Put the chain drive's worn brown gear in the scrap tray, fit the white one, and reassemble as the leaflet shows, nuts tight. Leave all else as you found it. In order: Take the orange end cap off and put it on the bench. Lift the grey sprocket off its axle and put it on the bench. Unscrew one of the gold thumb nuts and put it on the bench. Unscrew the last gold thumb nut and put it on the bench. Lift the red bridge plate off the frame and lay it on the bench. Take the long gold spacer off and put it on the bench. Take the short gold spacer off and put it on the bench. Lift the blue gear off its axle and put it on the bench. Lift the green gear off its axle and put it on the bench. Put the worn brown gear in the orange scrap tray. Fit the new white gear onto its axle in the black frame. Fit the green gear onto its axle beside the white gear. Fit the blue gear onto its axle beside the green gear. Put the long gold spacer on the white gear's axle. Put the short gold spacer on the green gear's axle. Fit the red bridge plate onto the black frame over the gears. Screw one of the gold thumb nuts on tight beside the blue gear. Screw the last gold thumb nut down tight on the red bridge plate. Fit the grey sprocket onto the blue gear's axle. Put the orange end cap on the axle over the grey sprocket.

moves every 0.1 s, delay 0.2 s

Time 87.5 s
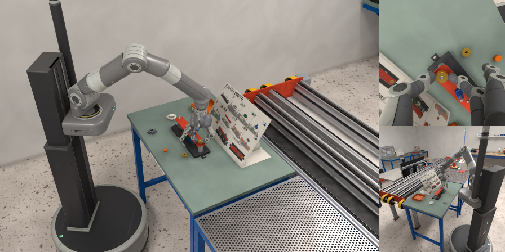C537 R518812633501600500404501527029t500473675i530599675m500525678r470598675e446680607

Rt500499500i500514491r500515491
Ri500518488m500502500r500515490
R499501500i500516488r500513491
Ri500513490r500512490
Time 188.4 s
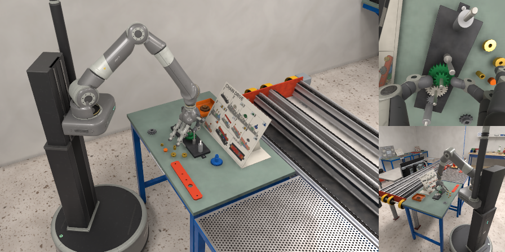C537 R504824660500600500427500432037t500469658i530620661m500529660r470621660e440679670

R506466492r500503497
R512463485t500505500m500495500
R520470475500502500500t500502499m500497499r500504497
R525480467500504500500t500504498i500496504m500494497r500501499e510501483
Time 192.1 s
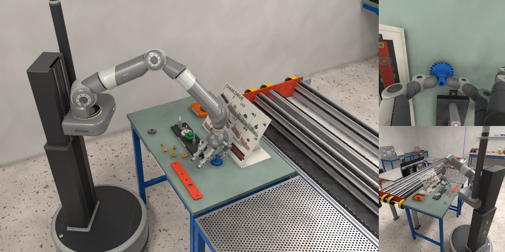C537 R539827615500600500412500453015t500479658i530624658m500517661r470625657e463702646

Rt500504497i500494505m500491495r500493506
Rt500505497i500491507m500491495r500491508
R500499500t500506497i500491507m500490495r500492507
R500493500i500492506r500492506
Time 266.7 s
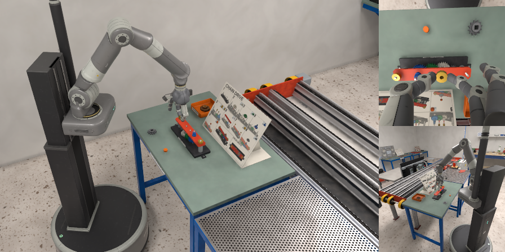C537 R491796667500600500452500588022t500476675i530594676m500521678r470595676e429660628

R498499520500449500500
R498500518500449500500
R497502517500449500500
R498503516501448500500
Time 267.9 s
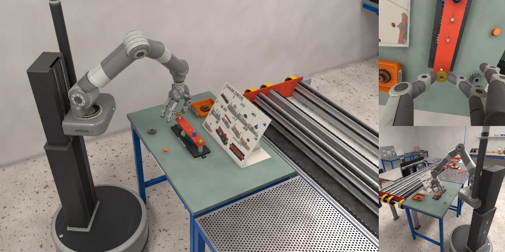C537 R488806689500600500419500441022t500476675i530594676m500521678r470595676e445674626

R500499499
R500499499500499500500
hold
R500501500
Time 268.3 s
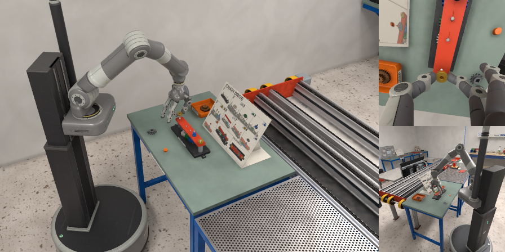C537 R488807689500600500419500441022t500476675i530594676m500521678r470595676e445674626

R500503501499500500500
R500505501498500501500
R500506501
R500508500
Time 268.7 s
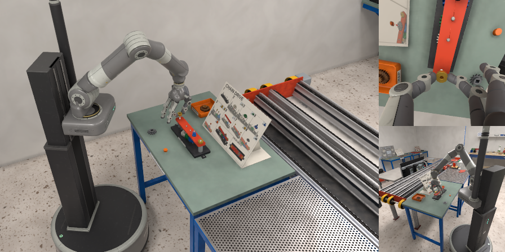C537 R488808689500600499419499441022t500476675i530594676m500521678r470595676e446675627

R499510499
R499509500
hold
hold
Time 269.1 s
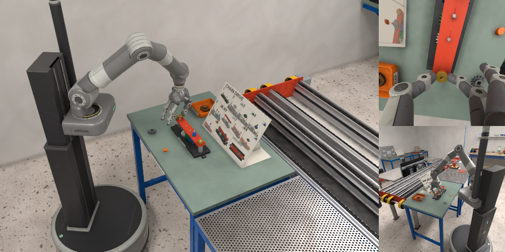C537 R488811689499600498419498441022t500476675i530594676m500521678r470595676e448677628

hold
R500500499501522499500
R500500499502543499500
R500500499501550499500
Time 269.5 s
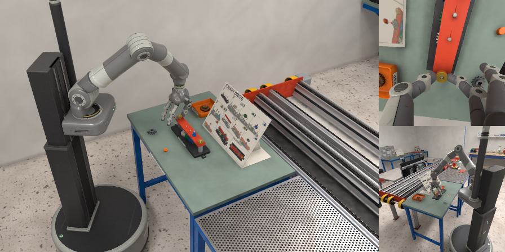C537 R488812689499600498417498444022t500476675i530594676m500521678r470595676e448677628

R500500499500552500500
R500500500500553500500
R500500500500553500500
R500499500500553500500
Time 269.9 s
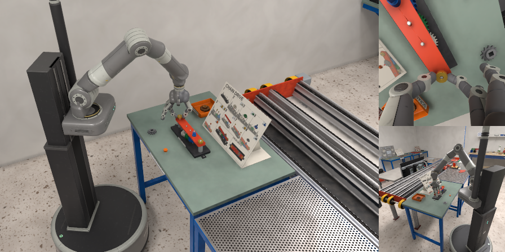C537 R488812689500600500402500518022t500476675i530594676m500521678r470595676e445674632

R500500500500554500500
R500500500500555500500
R499499500500555500500
R500500500499555500500
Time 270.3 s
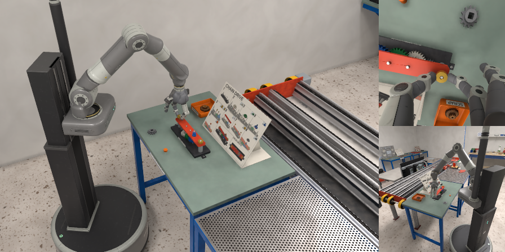C537 R489812689500600500447500585022t500476675i530594676m500521678r470595676e442671639

R500500500499555500500
R500499500500555500500
R500499500500554500500
R500500500500554500500
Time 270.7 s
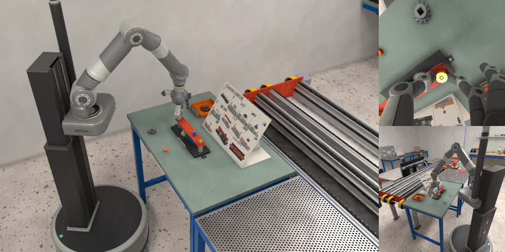C537 R489812689500600500529500596022t500476675i530594676m500521678r470595676e439669647

R500499500500555500500
R500499500500555500500
R500500500500554500500
R500499500500555500500
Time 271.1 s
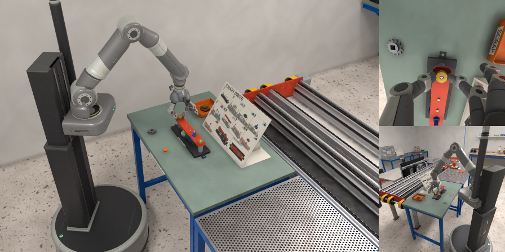C537 R489812689500600500591500542022t500476675i530594676m500521678r470595676e435667654

R500499500500555500500
R500500500500555500500
R500499500499554500500
R500499500499554500500
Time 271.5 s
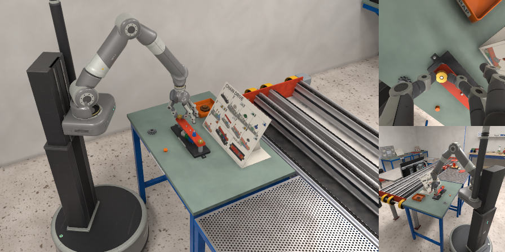C537 R489812689500600500592501460022t500476675i530594676m500521678r470595676e431667662

R500500500500555499500
R500499499500555499500
R500499500500554500500
R500500500500555500500
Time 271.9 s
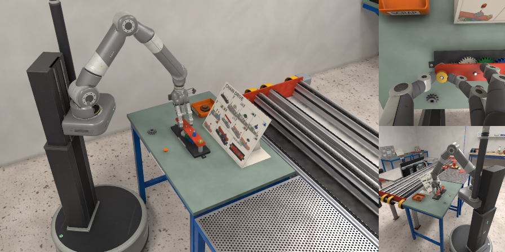C537 R488812689500600500530500405022t500476675i530594676m500521678r470595676e427668670

R500499500500555500500
R500499500500554500500
R500499500500555500500m500480492
R500500500500555500500t500506498m500490497
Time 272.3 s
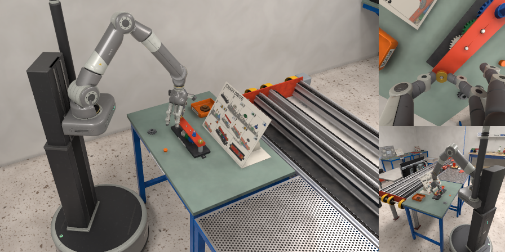C537 R488812689500600500449500414022t500476675i530594676m500521678r470595676e423670679

R500500499499554500500t500499500m500500501
R500499499499540500500t500498500m500501500
R500499500500517500500t500497500m500503500
R499500499500503500500t500496500m500503499
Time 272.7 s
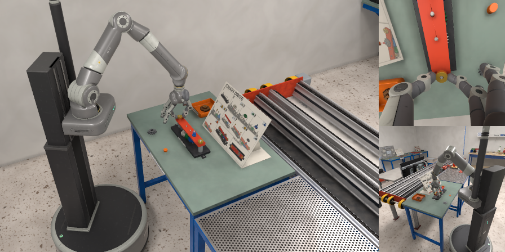C537 R488812689500600500402500478025t500474676i530594676m500522678r470595676e418674689

Ri500504498m500504499r500504498
Rt500498500i500510495r500510495
Ri500516492m500502500r500517491
R500500500500495500500i500521488r500516490
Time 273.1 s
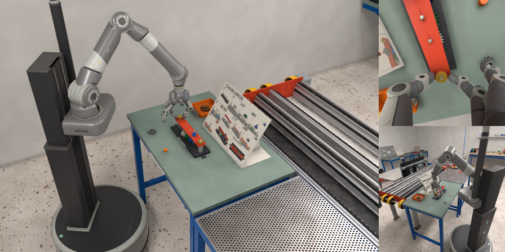C537 R488812689500600500401500486032t500471676i530596675m500526678r470597675e417674691

R500500500500474500500i500515490r500516489
R500500499500454500500i500513490r500513490
R501500499500446500500i500508493r500510492
R500500500500445500500i500506495m500501500
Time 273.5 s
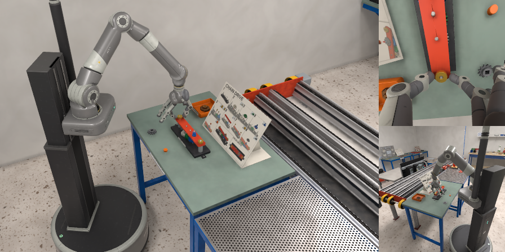C537 R488812689500600500408500460034t500470676i530617663m500527678r470617664e418673689

R500499500501445500500
R500499499500445500500i500502499
R501500499500446500500r500501499
R500500501500446500500
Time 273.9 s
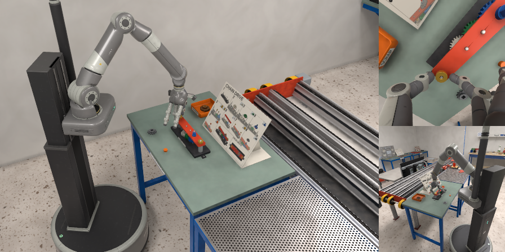C537 R488812689500600500470500405035t500470676i530624657m500528678r470624658e423670679

R500500501500445501500
R500499500500446501500
R501499499501446500500
R500500500501445500500
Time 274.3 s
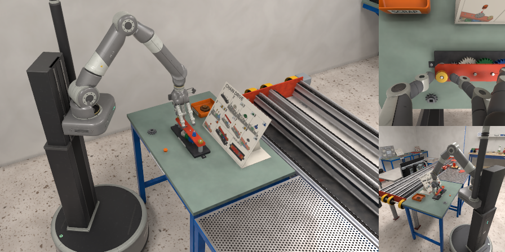C537 R488812689500600499551500414035t500470676i530625657m500528678r470625657e427668671

R500500500500445500500
R500500500500446500500
R500500500500446501500
R500500500500446501500
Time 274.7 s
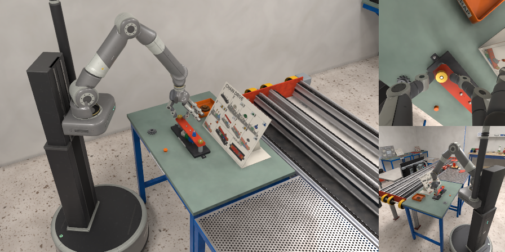C537 R489812689500600500598500482035t500470676i530625657m500528678r470625657e431667663

R500500500500445500500
R500500500500445500500
R499500500500446500500
R500500500500446500500
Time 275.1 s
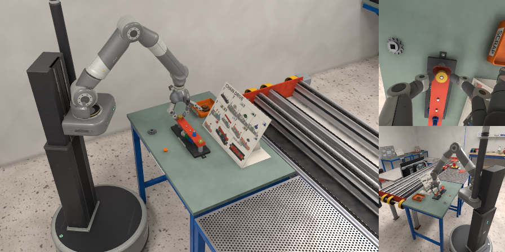C537 R489812689500600500579500562035t500470676i530625657m500528678r470625657e435667655

R500500500500446500500
R500500500500446500500
R499500499500445500500
R499500500500445500500
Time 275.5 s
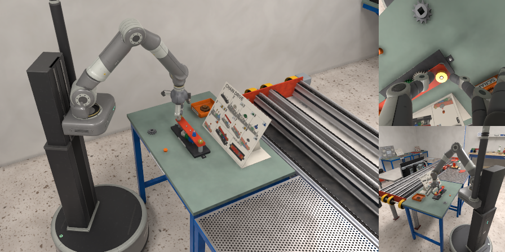C537 R489812689500600500507500600035t500470676i530625657m500528678r470625657e438669647

R500500500500446500500
R500500500500446501500
R500500499500446500500
R500500499500448500500
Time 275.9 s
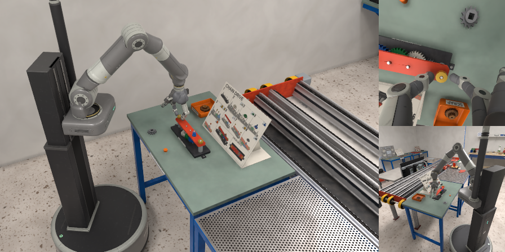C537 R488812689500600500430500571035t500470676i530625657m500528678r470625657e442671640

R499500500500448500500
R500501500500448500500t500503500m500498500e509511482
R500501500500447500500t500505500m500496500e515520469
R500500499500449500500e521531457
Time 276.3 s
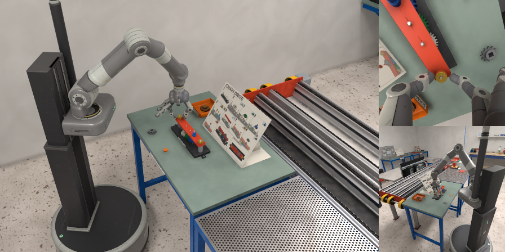C537 R488812689500600500400500497035t500470676i530625657m500528678r470625657e445674633

R501499499500467500500t500499500m500496500e515524468
R500500500500488500500t500499500m500496500
Rm500496501
Rm500496500
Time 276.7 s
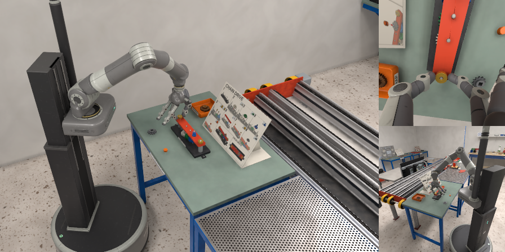C537 R489812688500600500419500441028t500472676i530625657m500524678r470625657e452684618

R500500499500503500500t500505499i500499501m500494498r500499501
R500500500500520500500t500510497i500496504m500487495r500493506e495492510
R500500501500539500500t500513496i500492507m500483493e489481524
R500500501500549500500t500514495i500491507m500481492r500492506e484476533
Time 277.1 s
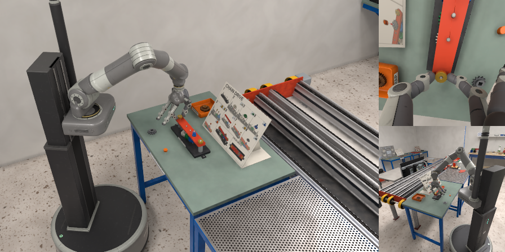C537 R488812689500600500416500445025t500473676i530624657m500521678r470624657e452684618

R500499500500552500500i500492507m500481492r500492506e486480530
R500499500500552500500t500514495i500492506m500480492r500492506
R501499500500552500500i500492505r500492505
R500499500500553500500i500492505r500492505
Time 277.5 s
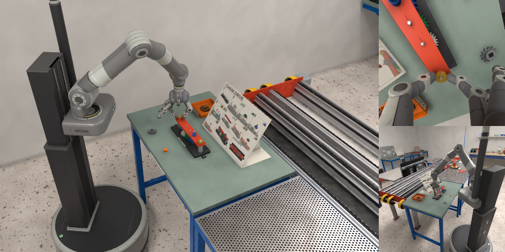C537 R488812689500600500401500517023t500474675i530614666m500520677r470614665e446675630

R500499500500554500500i500494504r500492505
R500499500500554500500i500493504r500492505
R501499500500554500500r500492505
R500499499500555500500
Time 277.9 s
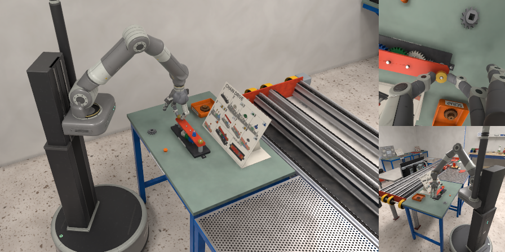C537 R488812689500600500445500584023t500475675i530606671m500521677r470605671e443672637

R500499499499555500500i500497501
R500499499499555500500i500497501r500499500
R500499499500555500500i500497501m500479492
R500499499500554500500i500496502
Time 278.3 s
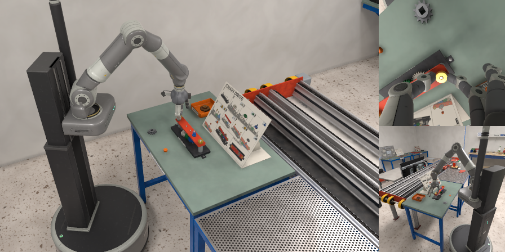C537 R489812689500600500526500597023t500475675i530600674m500521677r470598675e440670644

R500499499500554500500r500498501
R500499499500555500500
R500499499500554500500
R500499499500554500500
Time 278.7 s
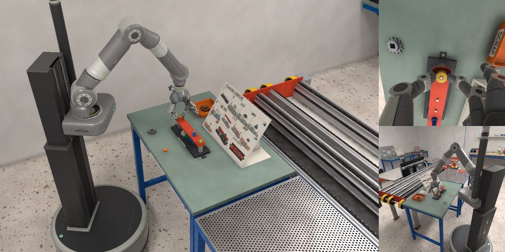C537 R489812689500600500589500545023t500475675i530596676m500521677r470597675e436668652

R499499499499555500500
R499499500500555500500
R499500500500554500500
R499499499500554500500
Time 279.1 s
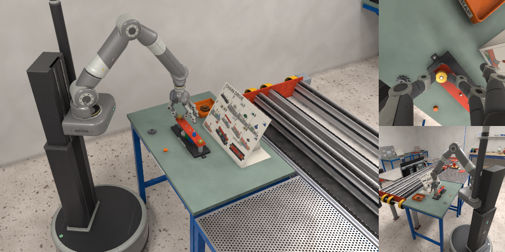C537 R489812689500600500593500463023t500475675i530595676m500521677r470596676e433667660

R499499500500554500500
R499500500500555500500
R499499500500555500500
R499499500500554500500
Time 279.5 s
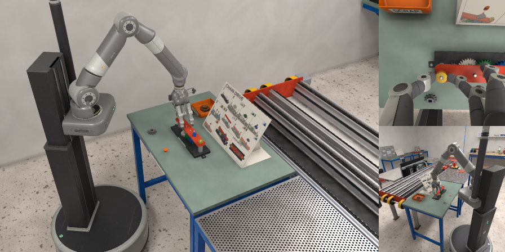C537 R489812689500600500534500406023t500475675i530595676m500521677r470596676e429667668

R499500500500554500500
R499499500500555500500
R500499500499555500500
R500500500499554500500t500507498m500489497
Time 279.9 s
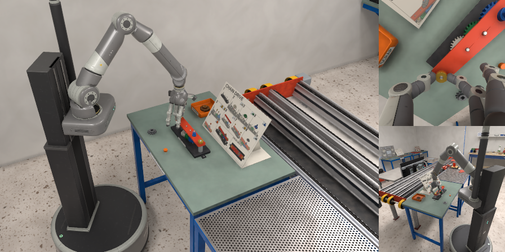C537 R488812689500600501452500412023t500475675i530595676m500521677r470596676e424669676

R500499500500554500500t500501500m500499500e490507518
R500499500500542499500t500498500m500501500
R500500500500520499500t500497500m500502500
R499500500500504500500t500496499m500503499
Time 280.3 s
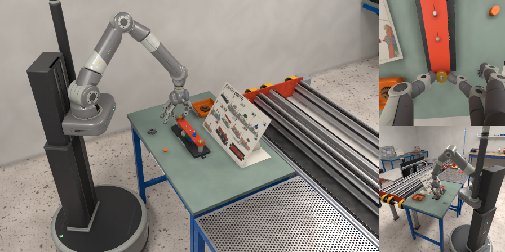C537 R488812689500600500403500475025t500474676i530595676m500522678r470596676e420672685

hold
Rt500498500i500502499r500502499
R500500500500487500500t500500501i500515492m500503500r500515492
R500500500500465500500t500500501i500517491r500517490
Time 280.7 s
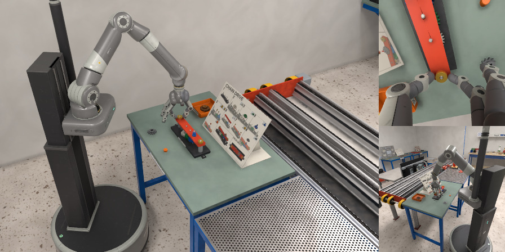C537 R488812689500600500401500484032t500470675i530595676m500525677r470596676e419673687

R501500499500450500500i500516490r500516490
R501499499500445500500i500513490r500513491
R500499500500445500500i500510492r500512490
R500500500500445500500i500510492r500509492
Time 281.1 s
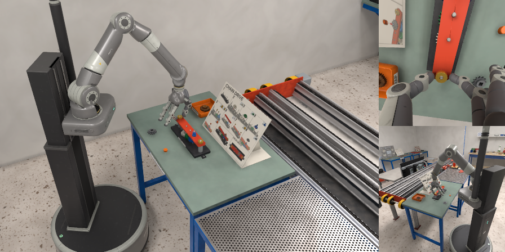C537 R488812689500600500425500434034t500470676i530612667m500528678r470613666e421671682

R500500499500446500500
R500500500500446500500i500504497
R500500500500446500500
R501499500501446501500
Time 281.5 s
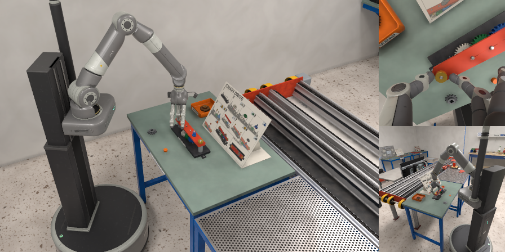C537 R488812689500600500500500400034t500470676i530623658m500528678r470624657e426668674

R500499500500446501500
R500500500500446500500
R500500500500446500500
R500500500500445500500
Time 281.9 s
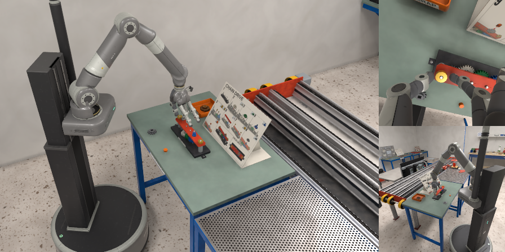C537 R489812689500600500575500434034t500470676i530625657m500528678r470624657e430667665

R500500500500445501500
R500500500500446501500
R500500500500446500500
R500500500500446500500
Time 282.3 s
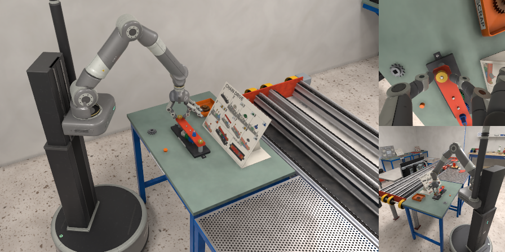C537 R489812689500600499599500512034t500470676i530625657m500528678r470624657e433667658

R500500500500446501500
R500500500500446501500
R500500500500446500500
R499500500500445500500
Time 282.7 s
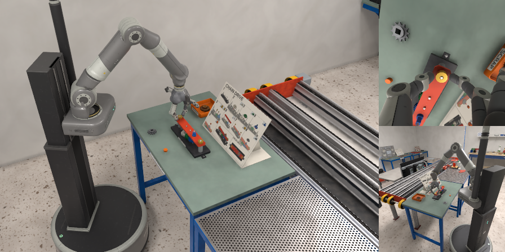C537 R489812689500600499557500582034t500470676i530625657m500528678r470624657e437668650

R499500500500446500500
R500500500500446500500
R500500499500446500500e510508479
R500500499500446501500
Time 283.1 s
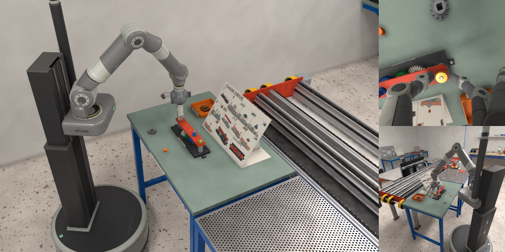C537 R488812689501600500477500597034t500470676i530625657m500528678r470624657e440670643

R500500499500446501500
R500500500500447500500
R499500500500448500500
R499500500500448500500
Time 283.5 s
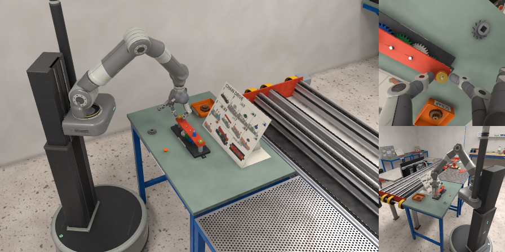C537 R488812689500600500412500548034t500470676i530625657m500528678r470624657e445673634

R500501500500448500500t500505500m500496501e510512480
R500501500500447500500e517525465
R501500499500455500500t500505500m500496500e518531461
R501500499500476500500t500499500m500494500
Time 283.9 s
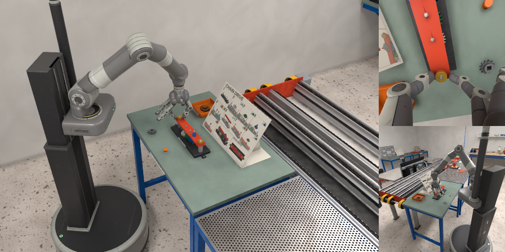C537 R488812689500600500405500469031t500472676i530625657m500526678r470624657e448677627

Rt500499500m500494500
Rm500499500
Rt500507498i500499501m500494497r500499501
R500500500501509500500t500513496i500496504m500486494r500496504e498495504
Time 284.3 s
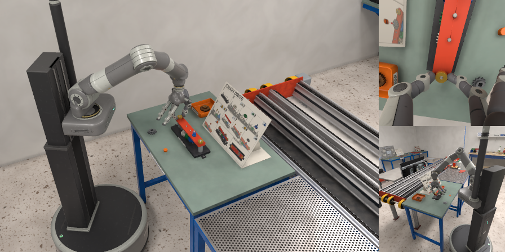C537 R488812689500600500420500441027t500472676i530625657m500522679r470624657e453685617

R499500500500530500500t500517494i500492507m500478491r500493506e489480523
R499500500500547500500t500515495i500491507r500492506e484473536
R500499501500553500500i500492506r500492506
R500498500500553500500i500492506r500492506
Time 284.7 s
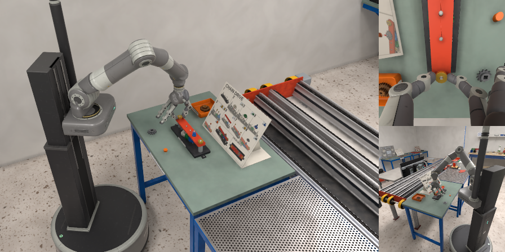C537 R488813689500600500405500467023t500475675i530619662m500521677r470620661e451682621

R500499500500552500500i500492505r500492505
R500499500500552500500i500492505r500492505
R500499500500553500500i500494504r500492505
R500499500500554500500i500493504r500492505
